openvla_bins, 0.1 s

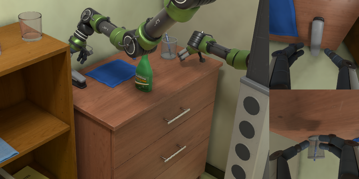R 252 -168 2158, -40 34 85, -80 34 -50, 21, tips 0 -20 129, 12 19 131, -12 19 131. L -271 -120 1937, -20 67 71, -66 45 -61, 55, tips 0 37 145, 12 -36 147, -12 -35 147. Camera 994, 3 -86 -51

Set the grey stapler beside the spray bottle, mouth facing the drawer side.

128 128 128 128 128 128 43 128 128 128 128 128 128 128 128 128 128 128 128 128 128 128 112 128 128 128 128 128 128 128 128 128
